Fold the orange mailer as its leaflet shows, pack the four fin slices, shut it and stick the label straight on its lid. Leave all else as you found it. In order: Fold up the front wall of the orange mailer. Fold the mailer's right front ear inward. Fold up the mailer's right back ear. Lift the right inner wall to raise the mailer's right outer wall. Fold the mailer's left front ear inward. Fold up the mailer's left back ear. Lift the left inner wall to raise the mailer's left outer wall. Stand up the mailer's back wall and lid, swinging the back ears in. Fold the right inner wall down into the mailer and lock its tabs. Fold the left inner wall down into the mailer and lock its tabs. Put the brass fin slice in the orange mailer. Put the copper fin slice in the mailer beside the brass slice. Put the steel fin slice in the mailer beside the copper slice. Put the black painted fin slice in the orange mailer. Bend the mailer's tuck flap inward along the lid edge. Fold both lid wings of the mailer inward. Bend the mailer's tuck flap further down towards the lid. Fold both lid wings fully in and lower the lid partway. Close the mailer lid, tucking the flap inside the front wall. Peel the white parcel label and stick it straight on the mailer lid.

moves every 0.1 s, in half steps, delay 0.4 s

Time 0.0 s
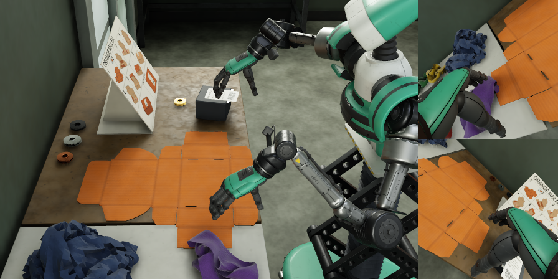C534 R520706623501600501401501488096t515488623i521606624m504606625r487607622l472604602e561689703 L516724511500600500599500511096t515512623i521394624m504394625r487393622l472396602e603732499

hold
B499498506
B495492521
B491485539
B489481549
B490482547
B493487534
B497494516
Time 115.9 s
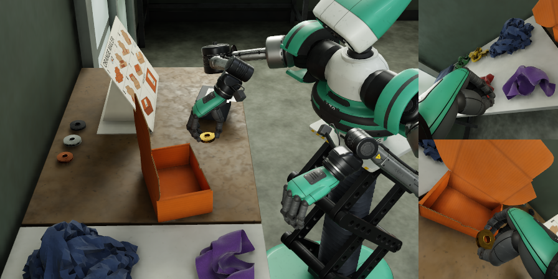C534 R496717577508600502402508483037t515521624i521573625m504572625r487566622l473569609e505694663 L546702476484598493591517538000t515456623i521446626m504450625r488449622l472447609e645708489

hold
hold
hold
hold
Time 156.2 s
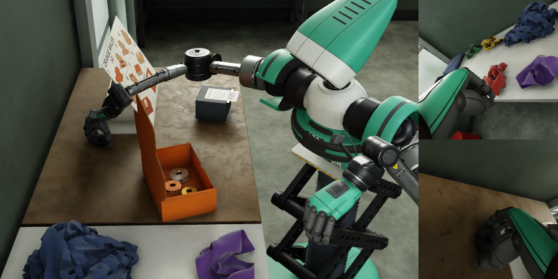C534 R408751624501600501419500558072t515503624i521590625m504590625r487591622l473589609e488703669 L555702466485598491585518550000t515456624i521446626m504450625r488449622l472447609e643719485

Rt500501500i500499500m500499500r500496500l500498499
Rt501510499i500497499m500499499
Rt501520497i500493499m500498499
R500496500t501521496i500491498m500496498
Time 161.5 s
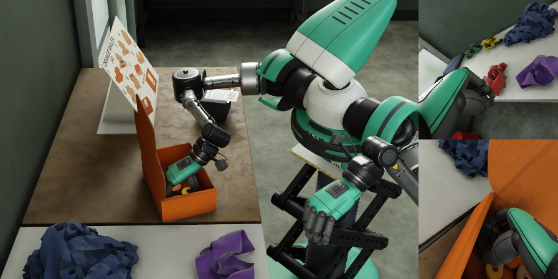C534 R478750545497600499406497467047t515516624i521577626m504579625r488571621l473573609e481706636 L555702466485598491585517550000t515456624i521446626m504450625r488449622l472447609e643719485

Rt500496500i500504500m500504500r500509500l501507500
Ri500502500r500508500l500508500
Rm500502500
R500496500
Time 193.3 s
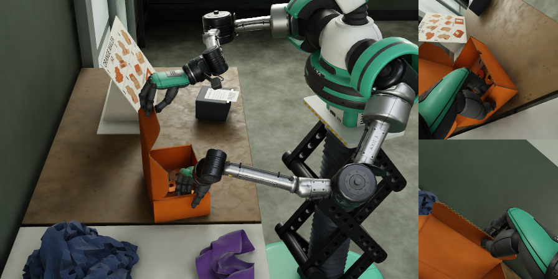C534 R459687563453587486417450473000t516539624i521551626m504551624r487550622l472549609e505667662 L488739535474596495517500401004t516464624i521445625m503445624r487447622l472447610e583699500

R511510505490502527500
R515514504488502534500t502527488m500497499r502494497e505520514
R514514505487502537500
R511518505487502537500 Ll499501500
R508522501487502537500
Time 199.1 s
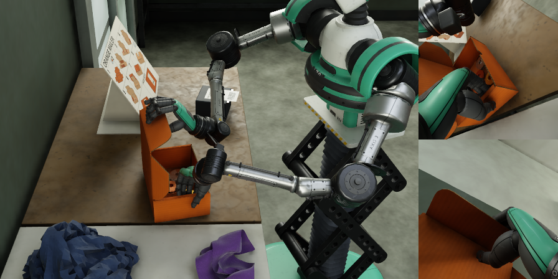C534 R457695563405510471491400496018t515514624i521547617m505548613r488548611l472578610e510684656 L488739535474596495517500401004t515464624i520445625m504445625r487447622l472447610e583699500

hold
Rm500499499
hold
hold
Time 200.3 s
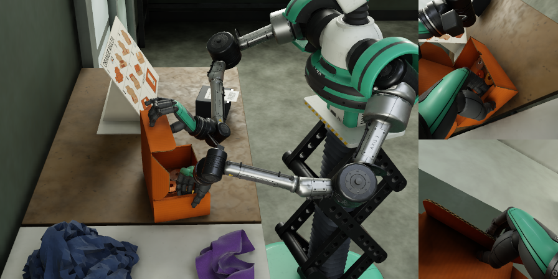C534 R457696563405509471492400496010t515515624i520539611m505541607r490540603l472578610e510684656 L488739535474596495517500401004t515464624i520445625m504445625r487447622l472447610e583699500

R500504500i500497498r501499498
R500500500r502496495 L500500500500500500500
Rr502496495
Rr501497496
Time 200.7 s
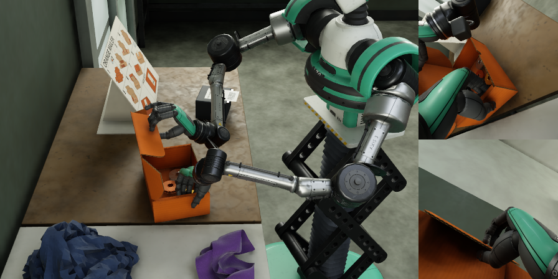C534 R457699563405510471491400496010t515515624i520538610m505541607r490536601l472578610e511686655 L488739535474596495517500401004t515465624i520445625m504446625r487447622l472447609e583699500

hold
Rr501499498
Rr501499498 Lt502477491i500512495m501503499r501506497l501500500
R500494500i500499499r500499500 Lt501489497i500505498m500502500r500503499
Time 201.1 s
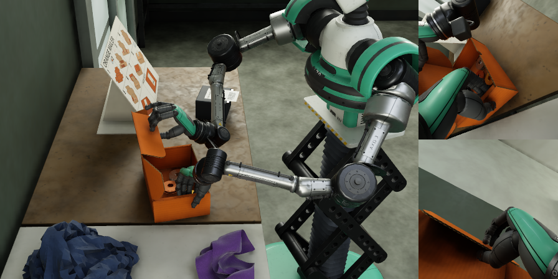C534 R457699563405509471491400496009t515515624i520537609m505541607r492533596l472578610e511686655 L488739535474596495516500401004t515465624i520445625m503446625r487447622l472447609e583699500

R500484500i500501500r499501501 L500498500t500501500i499500500m499500500r500499500l499500500
R501476502t500499500m500501500r499502502l500501500 L500496500i499499500m500499500l499499500
R506472501t500498500i500503502m500502501l500502500 L499494498t500501500i500498500m500498500r500498500l499498500
R512472503502500496500t500497500i500503501m500503501r499502501l500503500 Lt500501500i500498500m500497500r500498500l500497500
R521474505503500490500t500497500i500509505m500509505r498508507l500505500 L500496500t500503500i500496500m500496500r500496500l500496500
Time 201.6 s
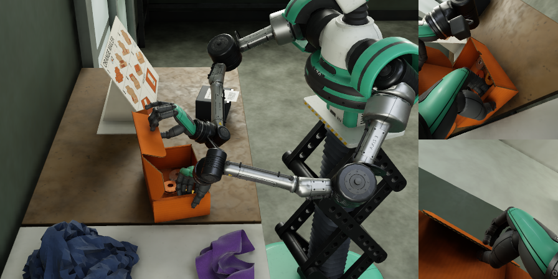C534 R457698563405510471491400496009t515515624i520537609m505541607r493531594l472578610e511686656 L488739535474596495516500401005t515465624i521445625m504445625r487447622l473447609e583699500

R529474509503500488500t500497500i500521511m500516510r495525519l501506500 L501496502t500508500i500490500m500490500r501490499l500486500
R533474511505500486500t500501500i500525512m499522513r495538521l501503500e494482522 L500494500t500512500i501486500m501488500r501486500l500483501
R535474514510498483500t500504500i501522508m499516508r498535517l503500500 L500478500t500514500i501484500m501488500r500483500l500484501
R536472518516496478500i501516504m499517506r501518507l502498500 L500454497m500488500r500487500l500488500
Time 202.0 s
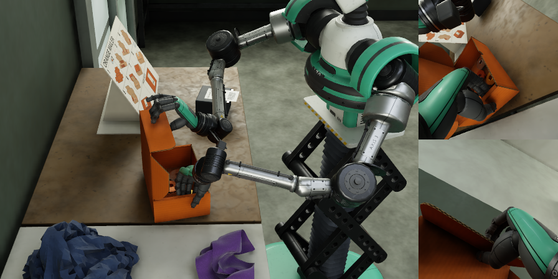C534 R459693563405512471489401495014t515513624i520540610m505543608r491535596l472581610e510684658 L488738535474596495517500401010t515467624i520442625m503443625r487444622l472444609e583698500

R536468526523496473500i501510502m500512504r501507502l501498500 L504438482504494495500m500492500l501493500
R537468530526494471500i500506501l500497500 L512434462510484490500r500497500
R529472536531492468500t500501500i500503501m500504502r500502501l500497500e501452556 L523444436519472481500
R512476543534494468500i500502501l500497500e504444559 L531458410527460476500
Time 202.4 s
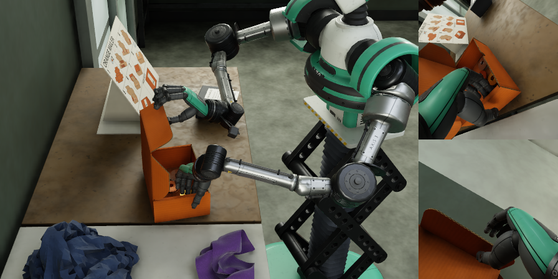C534 R466688566407525472477403489038t515514624i521568623m504566621r487573620l472586609e509680663 L488735535474596496517500401038t515481625i521426625m504429625r487427622l472426610e582698500

R491484556538496464500l500498500e511440569 L525468402533454474500
R474492569545496460500 L508472410536452474500
R462494580547496456500r500501500 L475472432539456476500
R457498583547496453500 L443472453545458480500
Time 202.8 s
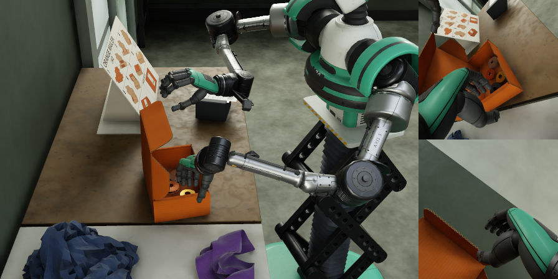C534 R473683573417550475458415470046t515516624i521576625m504577625r487577621l472582609e509673674 L491723525484599502531507405046t515484624i521423625m504423625r487423622l473420610e584694496

R450508571529488452500 L422472468549460482500
R446520555505480449500 L414474471548460485500
R446528537481476450500 L415476475546458489500
R448532523464474454500 L420478482541456492500
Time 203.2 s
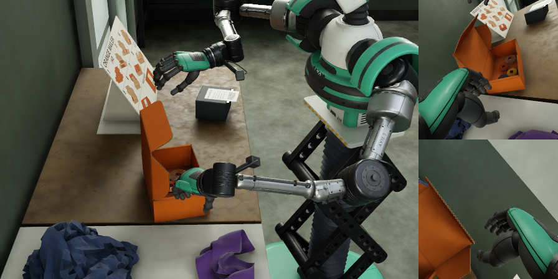C534 R468682588436577494438444445046t515516624i521577626m504577625r487578622l472580609e513660689 L490716509498596526563522425047t515484624i521423625m504423625r487423622l473421610e585690493

R449536515458476456500 L432484502530466493500
R449536512458478459500 L446492525518478497500
R449538512459478461500e495542489 L459498542509490499500
R449540512459478461500e488566474 L468502551504498499500
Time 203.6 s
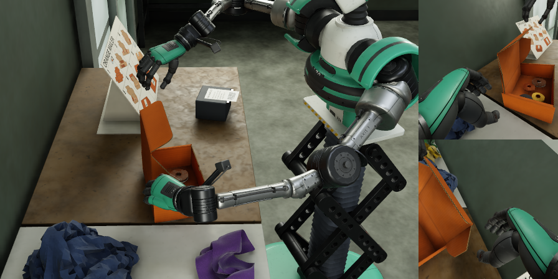C534 R458687598468594486431467435046t515516624i521577626m504577625r487578622l472580609e519656700 L473710504496581558584534458047t515484624i521423625m504423625r487423622l473421610e570684500

R452544505460480462500e481570457 L473504554502502499500
R460546497464482467500e477562445 L476504552
R475548483472486476500e479552444 L484504539500502500500
R490548470483492487500e486540453 L493502518
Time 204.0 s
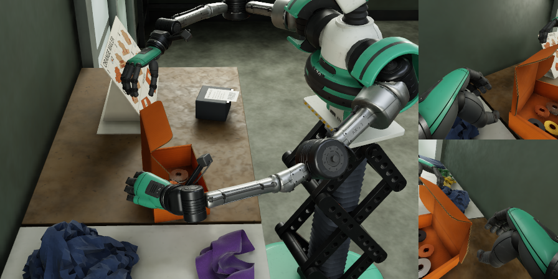C534 R449694600500589455432467435046t515516624i521577626m504577625r487578622l472580609e521661701 L462708510490574567590536474047t515484624i521423625m504423625r487423622l473421610e564683505

R502548462e490528465
R504542462499500498500
R506532471500500500500 L501498502
hold
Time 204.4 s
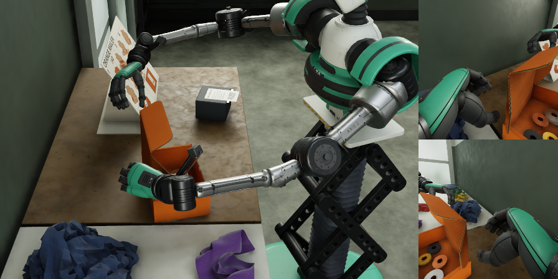C534 R442703598524574437433466435046t515516624i521577626m504577625r487578622l472580609e516674691 L458709520491573567589536473047t515484624i521423625m504423625r487423622l473421610e561684509

R500504497
hold
R502498499
R506498498 L504500502500502500500
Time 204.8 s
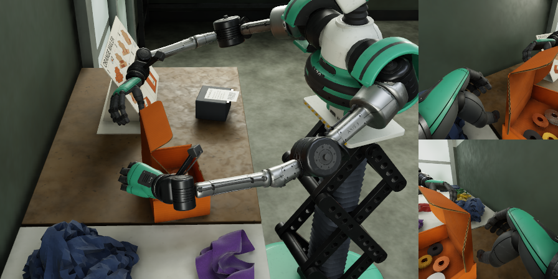C534 R443711591525573436433465435046t515516624i521577626m504577625r487578622l472580609e515679685 L458709520491573567589536473047t515484624i521423625m504423625r487423622l473421610e561684509

R515498494 L513498511502502499500
R524500492 L520498517502502499500
R528500494 L526500518
R528502494 L526500518
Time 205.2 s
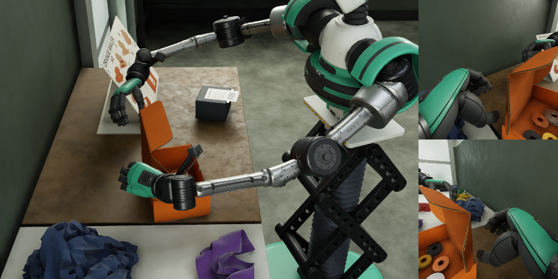C534 R443711591524573436433465435046t515516624i521577626m504577625r487578622l472580609e515680684 L458709520491573567589536473047t515484624i521423625m504423625r487423622l473421610e561684509

R528502494 L524502519e531524485
R527504493t501500500 L523502521t501500500e529520486
R527504490 L521504522e526520491
R525502487 L519504526t502500500e521520495
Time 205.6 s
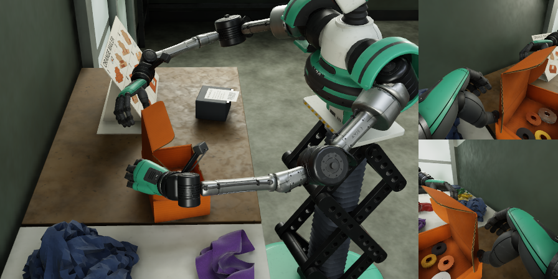C534 R447711590524573436433465435046t514516624i521577626m504577625r487578622l472580609e516680687 L463709524492573568589535472046t514484624i521423625m504423625r487423622l473421610e565689507

R523502483 L514504527t502500500
R519500481 L507502530t503500500
R512500479t502500501 L499498526
R504498482 L495498521
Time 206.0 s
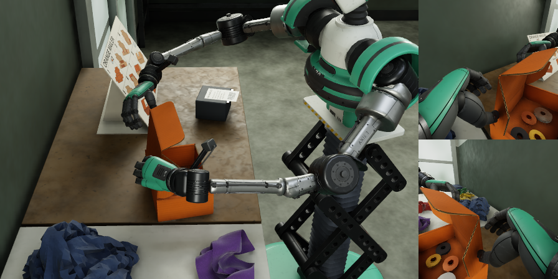C534 R453712588524573436433465435046t514516624i521577626m504577625r487578622l472580609e518680690 L467710528492573568589535472046t514484624i521423625m504423625r487423622l473421610e572694504

R502498489t503500500 L495498511
hold
hold
Rt502501500
